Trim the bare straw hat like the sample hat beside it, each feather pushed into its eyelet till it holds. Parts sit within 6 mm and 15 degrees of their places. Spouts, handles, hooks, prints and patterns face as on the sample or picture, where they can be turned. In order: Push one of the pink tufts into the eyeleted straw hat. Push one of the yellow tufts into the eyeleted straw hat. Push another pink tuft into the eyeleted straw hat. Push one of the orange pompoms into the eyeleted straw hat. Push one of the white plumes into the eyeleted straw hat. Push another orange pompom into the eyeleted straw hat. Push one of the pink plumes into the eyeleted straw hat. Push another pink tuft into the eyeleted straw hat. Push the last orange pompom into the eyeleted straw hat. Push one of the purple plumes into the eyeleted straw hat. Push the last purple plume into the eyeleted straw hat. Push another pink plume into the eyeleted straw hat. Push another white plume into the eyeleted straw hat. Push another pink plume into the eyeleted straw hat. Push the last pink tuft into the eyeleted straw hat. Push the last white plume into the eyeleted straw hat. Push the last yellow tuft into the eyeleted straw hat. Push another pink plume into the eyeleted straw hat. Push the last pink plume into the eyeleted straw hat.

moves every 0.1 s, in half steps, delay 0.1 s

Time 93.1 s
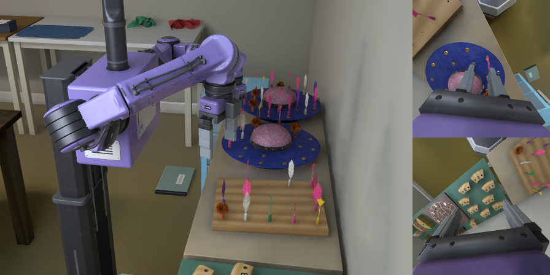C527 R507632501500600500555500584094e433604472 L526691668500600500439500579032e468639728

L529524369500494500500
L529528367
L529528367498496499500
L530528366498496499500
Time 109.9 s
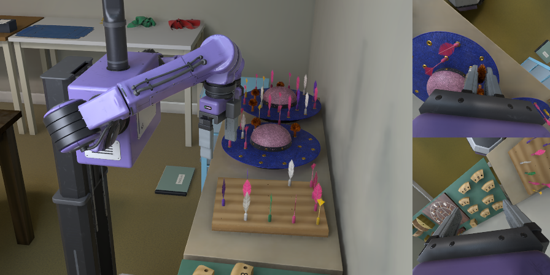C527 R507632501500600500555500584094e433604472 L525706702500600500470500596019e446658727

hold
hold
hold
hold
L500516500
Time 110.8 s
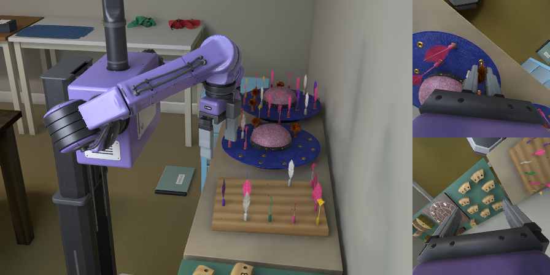C527 R507632501500600500555500584094e433604472 L525714702500600500470500596019e445659727

L500536500
L501534498
L500530500
L500522500
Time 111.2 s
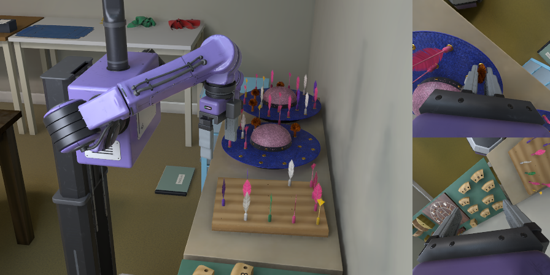C527 R507632501500600500555500584094e433604472 L525719702500600500471500596019e445661726

L497516501
L499508502
L499500502
L497498501
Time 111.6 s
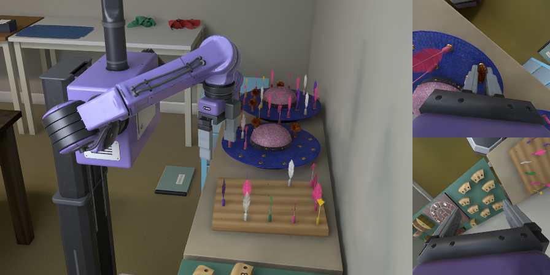C527 R507632501500600500555500584094e433604472 L525719702500600500471500596019e445661726

hold
hold
hold
L499498502502500501523
hold
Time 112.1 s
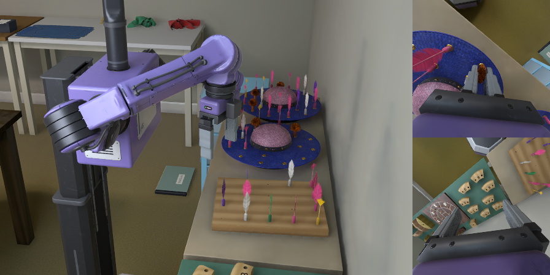C527 R507632501500600500555500584094e433604472 L525719702500600499471501596023e444661726

hold
hold
L500496500
L500480500
L500456500e499496502
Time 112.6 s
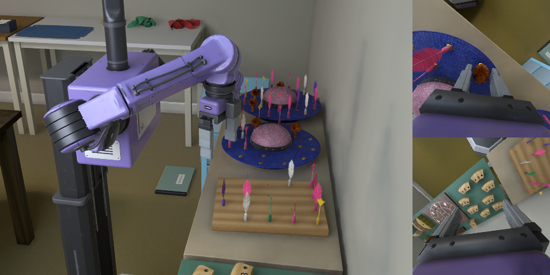C527 R507632501500600500555500584094e433604472 L525718702500600500471500596042e445660726

L500426500e500488504
L499400497e506480507
L499380497e511468511
L500374494500502500500e519462512
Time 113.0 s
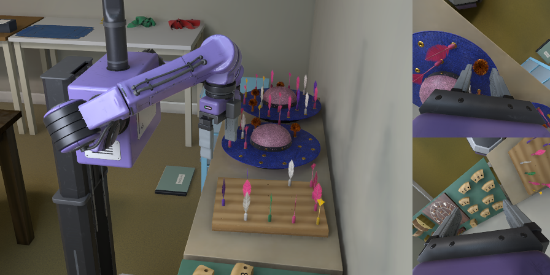C527 R507632501500600500555500584094e433604472 L525704702500600500470500596042e445658727

L502398473500512500500
L506432447500524500500
L507466428499536502500
L509486419499544502500
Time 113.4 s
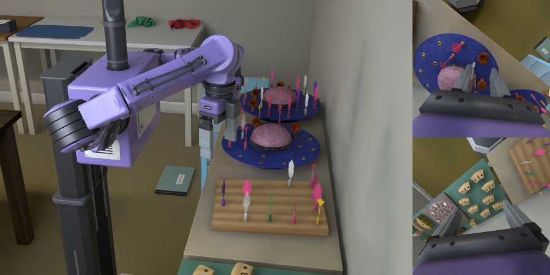C527 R507632501500600500555500584094e433604472 L525691697501600500478500598042e450652729

L509496419499548502500
L509500419500550500500
L509502419500550500500
L509502419500550500490
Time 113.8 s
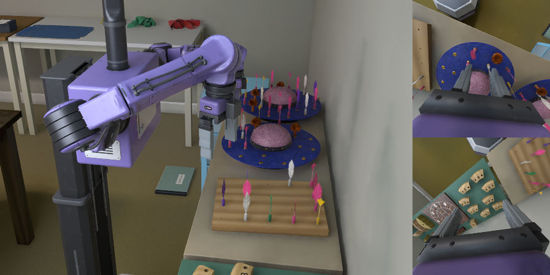C527 R507632501500600500555500584094e433604472 L527690684500600500505500600042e459646729

L509502419498550499500
L509502419498550499500
L508504421498548499500
L509506419498548499500
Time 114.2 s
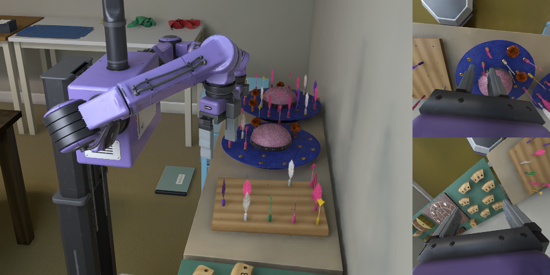C527 R507632501500600500555500584094e433604472 L528690671500600500533500595032e469638728

L509508419500548500500
L509510419500550500500
L509512419500550500500
L509514419498550499500
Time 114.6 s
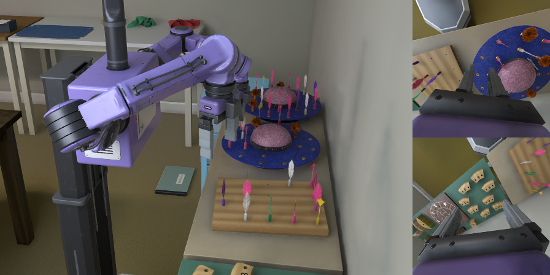C527 R507632501500600500555500584094e433604472 L529692658500600501557499582032e481628723

L509512419498550499500
L509512419498550499500
L509512419498550499500
L509512419498550499500
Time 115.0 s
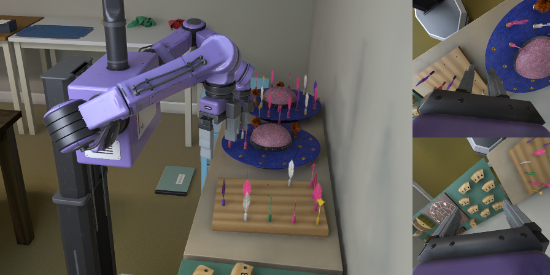C527 R507632501500600500555500584094e433604472 L530694644500600501578500563032e493620715

L509512419498550499500
L509512419498550499500e561492438
L509512419498550499500
L509512419498548499500
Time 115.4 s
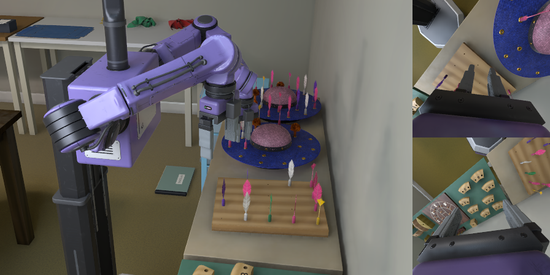C527 R507632501500600500555500584094e433604472 L532696631500600501592500538032e503618705

L509512419498548499500
L509512418498548499500
L509512419500550500500
L508512421500548500500e542514433
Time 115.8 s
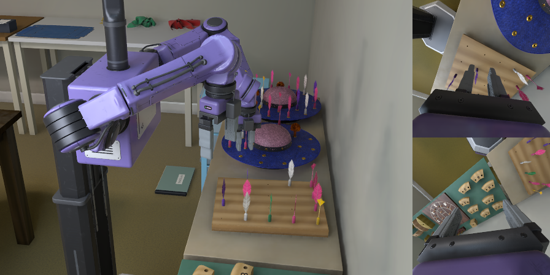C527 R507632501500600500555500584094e433604472 L533698618500600500599500511032e512617693

L507514429498544499500
L507516440498536499500
L504520458498526499500
L502522473498518499500
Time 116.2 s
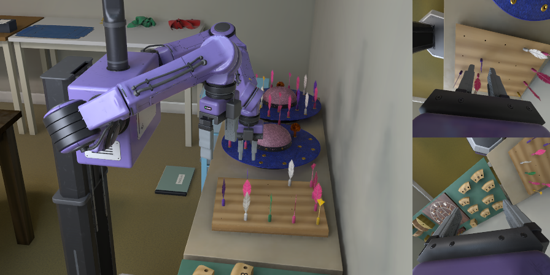C527 R507632501500600500555500584094e433604472 L534701607500600500599500487032e517620684

L501518487
hold
hold
L500502500
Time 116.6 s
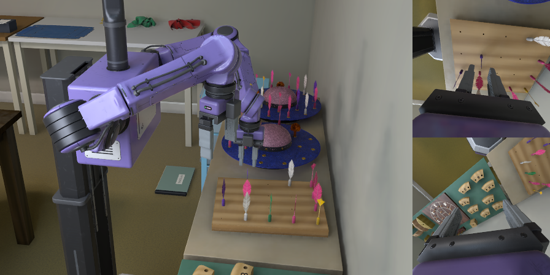C527 R507632501500600500555500584094e433604472 L534703604500600500598500481032e518621682

hold
hold
L500526500
L500556500
L499590502e513550488
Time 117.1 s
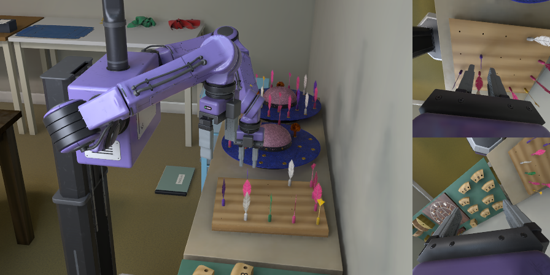C527 R507632501500600500555500584094e433604472 L534707604500600500598500481032e518623682

L502604501e515558480
L501596503e512556481
L500578500500500500494e509540484
L500548500e505528493
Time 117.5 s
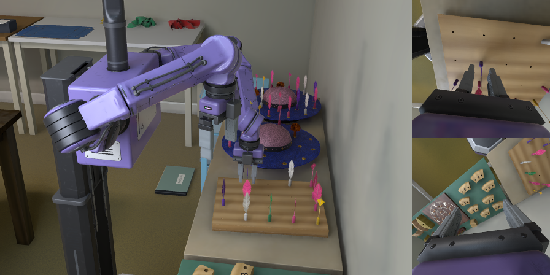C527 R507632501500600500555500584094e433604472 L535722604500600500598500481028e520631679

L498528499
hold
L500504500
hold
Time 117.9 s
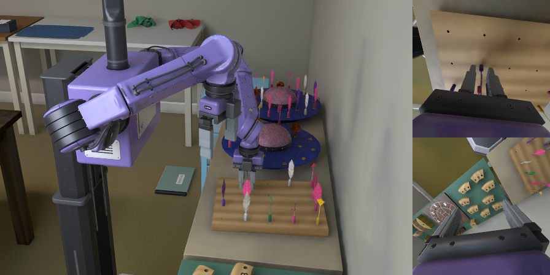C527 R507632501500600500555500584094e433604471 L534726604500600500598500481026e521633678

L499500502500500500474
hold
hold
hold
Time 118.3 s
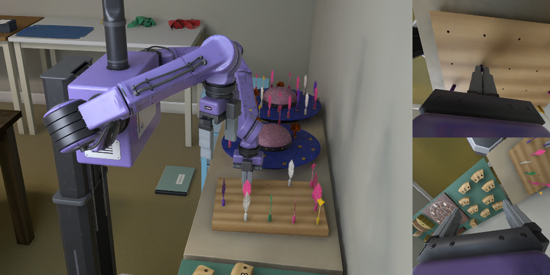C527 R507632501500600500555500584094e433604472 L534726604500600500598500481006e521633678

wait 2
L500484500
L502466501
L505440504
L513426512500502500500e488462523
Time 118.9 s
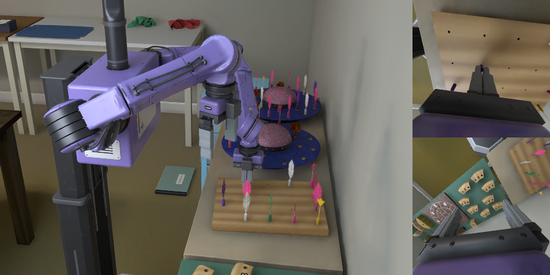C527 R507632501500600500555500584094e433604472 L534723604500600500598500481006e520631679

L538432535500512500500e483472536
L568452562500522500500e478494554
L591470584500532500500e478508556
L600482594502536501500e476512555
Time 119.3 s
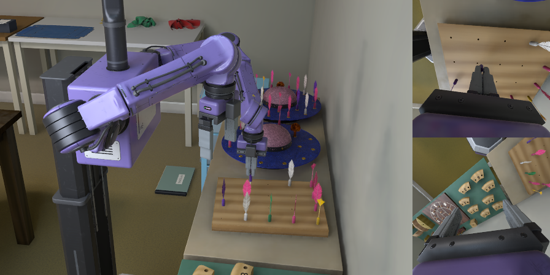C527 R507632501500600500555500584094e433604472 L541713610500600500597500474006e517628687

L602486595500538500500e481516542
L600486594501538498500e484518535
L601484592501538498500
L600486594501538498500
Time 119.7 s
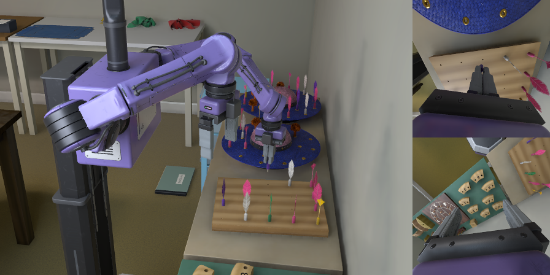C527 R507632501500600500555500584094e433604472 L558710625499600499589500454006e514630693

L602486595501538498500
L602486595501540498500
L602486595501540498500e504518495
L599486591500538500500e511520483
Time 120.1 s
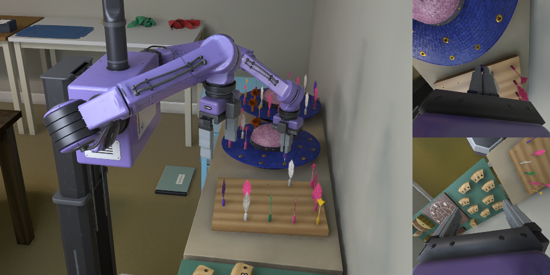C527 R507632501500600500555500584094e433604472 L575708641500600500577500436006e514632694

L588490583500534500500e513518477
L574496568501528498500e514516476
L552506547501520498500e511516478
L532514528501512498500e509514484
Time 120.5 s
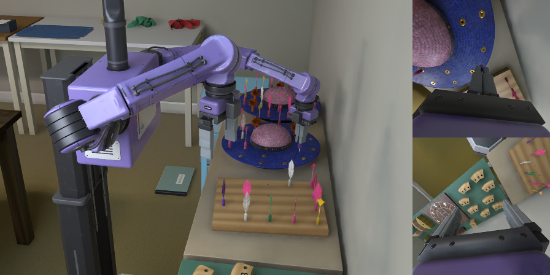C527 R507632501500600500555500584094e433604472 L589706654499600499564500423006e516635690

L514514512e506510490
Le502504494
hold
hold
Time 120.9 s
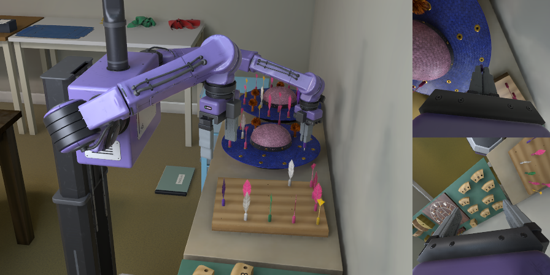C527 R507632501500600500555500584094e433604472 L592708656500600500561500421006e517636689

L501516498
L503532499
L503546499
L503546499
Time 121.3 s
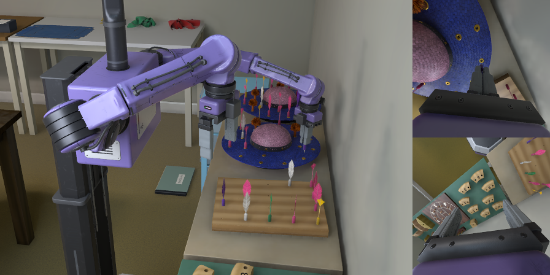C527 R507632501500600500555500584094e433604472 L592712656500600500561500421006e517638688

L500542500
L500536500
L500532500
L500530500
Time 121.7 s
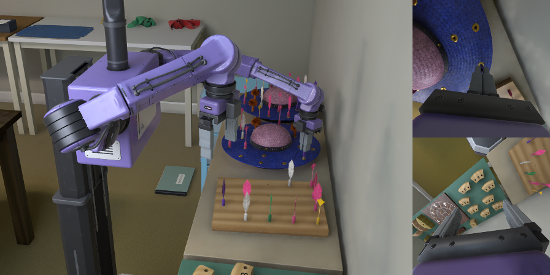C527 R507632501500600500555500584094e433604472 L592719656500600500561500421006e518641686

L500522500
L500514500
L500506500
L500500500e498502506
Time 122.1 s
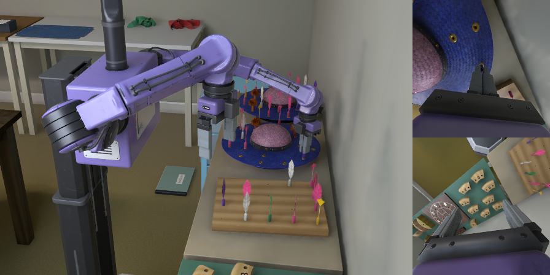C527 R506632501500600500555500584094e433604472 L592719656500600500561500421006e518641686

L500498500e498504506
hold
hold
hold
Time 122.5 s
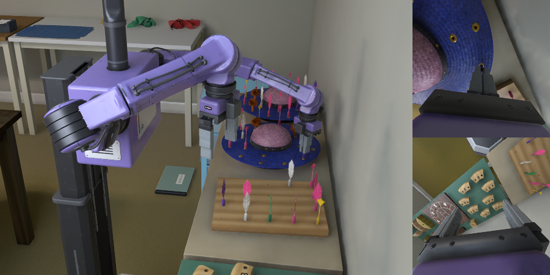C527 R507632501500600500555500584094e433604472 L592719656500600500561500421006e517642687

hold
hold
L500496500500500500516
hold
L500498500
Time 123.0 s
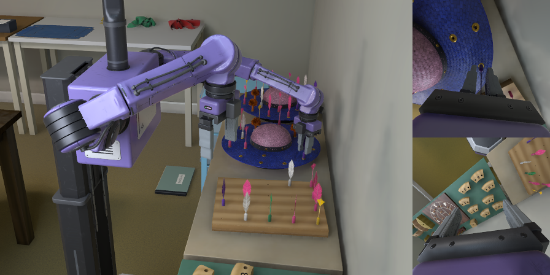C527 R507632501500600500555500584094e433604472 L592719656500600500561500421022e517642687

hold
L500490500
L500472500
L500444500
L500416500
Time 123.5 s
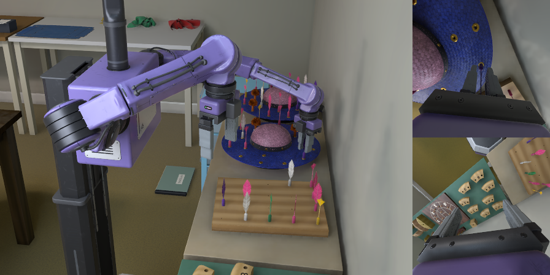C527 R507632501500600500555500584094e433604472 L593715656500600500561500421022e517640687

L500394500
L500378500e493452512
L487384490e489454517
L464406471500498500500e483460526
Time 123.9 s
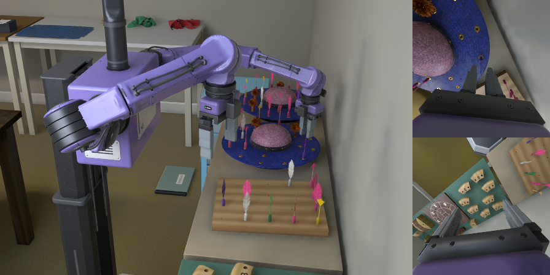C527 R507632501500600500555500584094e433604472 L592695655500600500561500421022e516632690

L439442448500496500500e482466529
L419476429500492500500e482478529
L406500417500490500500
L400512410499488502500
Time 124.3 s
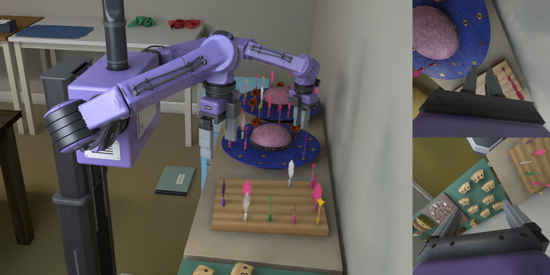C527 R507632501500600500555500584094e433604472 L581690646501600500564499423022e513627695

L398518410499488502510
L396518409499488502500
L396518411499488502500e502490494
L396516409499488502500e508494486
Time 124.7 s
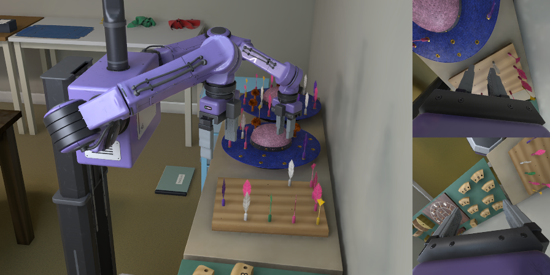C527 R507632501500600500555500584094e433604472 L565693632501600500569499427032e512625696

L396518409499488502500
L396518409499488502500
L398516412499488502500
L398514412499488502500e520486454
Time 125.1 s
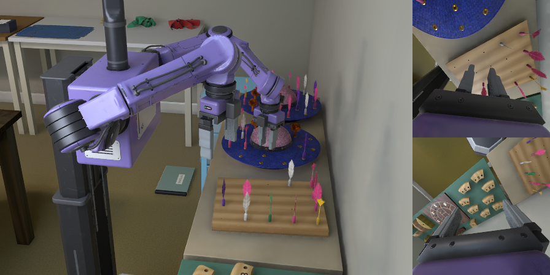C527 R507632501500600500555500584094e433604472 L548695617500600500574500432032e514623692

L398516412499488502500e523488447
L398516412500488500500e525488439
L398516410500488500500e525486432
L398516412500488500500
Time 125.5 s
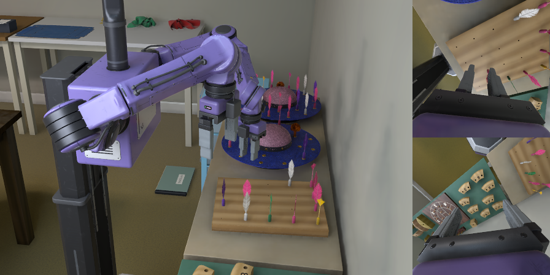C527 R507632501500600500555500584094e433604472 L531698603501600501578500438032e517620682

L404516416499488502500
L417516428499490502500
L438518445
L460522465498496499500e509508461
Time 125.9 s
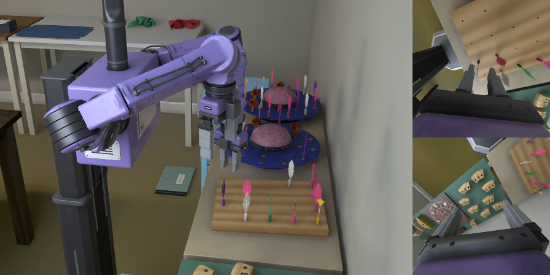C527 R507632501500600500555500584094e433604472 L517701590500600501582500442032e520618669

L479522483
hold
hold
hold
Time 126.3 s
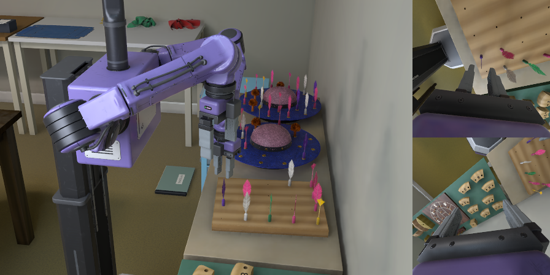C527 R507632501500600500555500584094e433604472 L514703588501600500582500443032e521620667

hold
L500526500
L502556501
L502590501e512552487
L502604501e512566481
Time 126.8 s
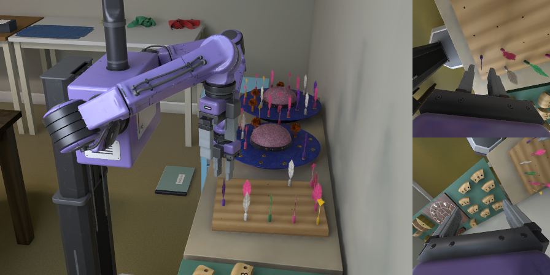C527 R507632501500600500555500584094e433604472 L514708588501600500582500443032e522623665

L500596500
L499578502500500500494
L498550499
L499528502
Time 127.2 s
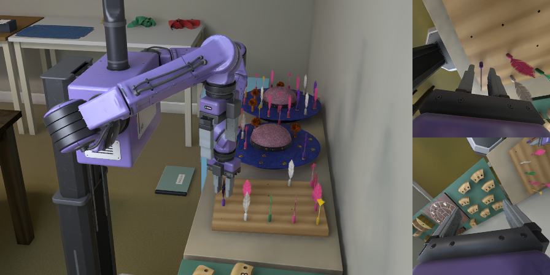C527 R507632501500600500555500584094e433604472 L514724588500600500582500443026e523632663

L500510500
hold
hold
L500500500500500500474
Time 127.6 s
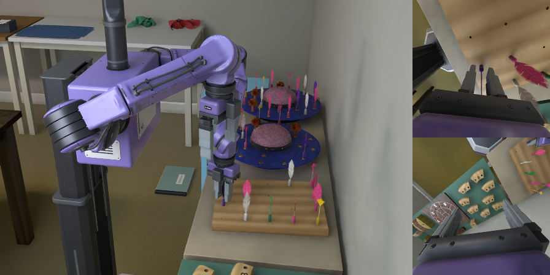C527 R507632501500600500555500584094e433604472 L514726588500600500582500443026e523633662

hold
hold
hold
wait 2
L500486500
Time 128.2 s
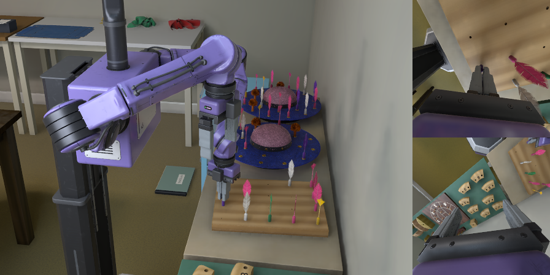C527 R507632501500600500555500584094e433604472 L514726588500600500582500443006e523633662

L499470502
L502444505e496472520
L509430516
L525436545500504500500
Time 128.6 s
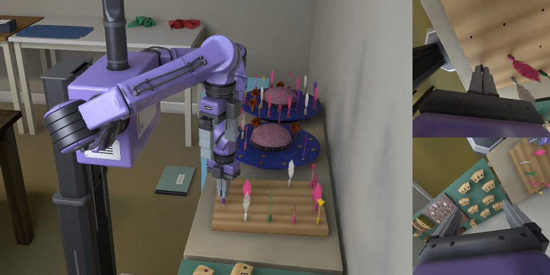C527 R507632501500600500555500584094e433604472 L514720588500600500582500443006e523629665

L542456577500508500500
L556474602500512500500e473492605
L561482611501514503500e465500613
L562484613502514501500e459506613
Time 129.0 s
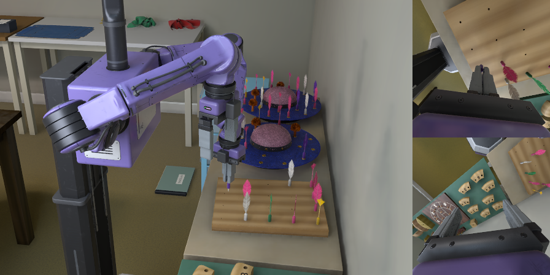C527 R507632501500600500555500584094e433604472 L521713600500600500579499439006e519626681

L562484613502514501500e453508606
L562486613502514501500
L562486613502514501500
L562486613500514500500
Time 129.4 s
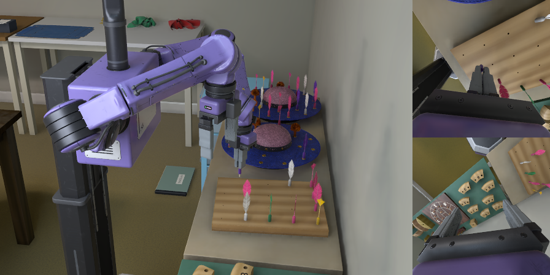C527 R507632501500600500555500584094e433604472 L531710619500600500574500433006e511627697

L562484613501514498500
L564484614501514498500e443512568
L562484613503514499500e446514558
L562486613502514501500e453518548
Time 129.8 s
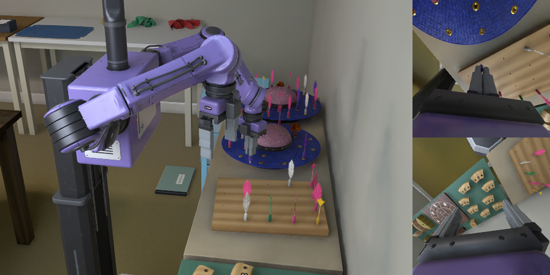C527 R507632501500600500555500584094e433604472 L542708637500600500569500427006e502629709

L561486611502514501500
L555490600500512500500
L546494585500510500500
L533504558501508498500
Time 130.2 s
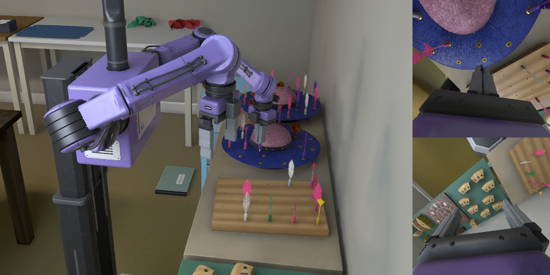C527 R507632501500600500555500584094e433604472 L552706655500600500563500422006e496630715

L520514536
L509516514
hold
hold
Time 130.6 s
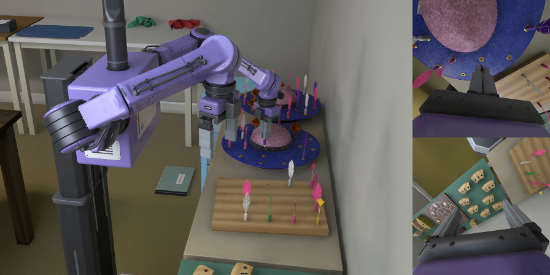C527 R507632501500600500555500584094e433604472 L555708661500600500561500420006e495631715

hold
hold
L500514500
L500530500
L500544500
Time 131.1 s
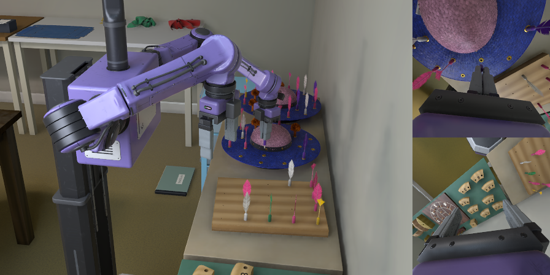C527 R507632501500600500555500584094e433604472 L555709661500600500561500420006e496632715

L502546501
L502542501
L500538500
L500534500
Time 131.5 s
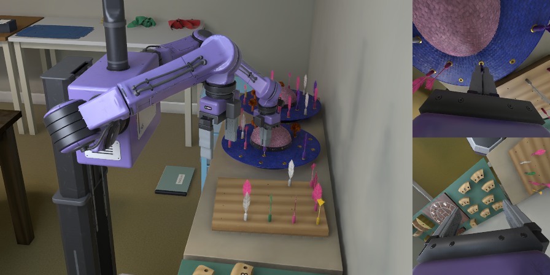C527 R507632501500600500555500584094e433604472 L556716661500600500561500420006e497633714

L498530499
L500520500
hold
L500508500499500502500
